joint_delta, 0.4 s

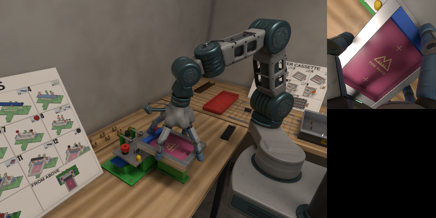R joints 61 -120 17 99 11 61 140, 373 175 132, 10 -1 -100, 0 -100 1, 144, tips 0 -81 158, 100 0 154, 0 83 158, -106 0 151. Torso joints 586. Base. Camera 78 683 551, 50 -75 -44, -82 -57 5

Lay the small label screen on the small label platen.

R510485508524496459518485t500520502i499500501m500468503r507500504
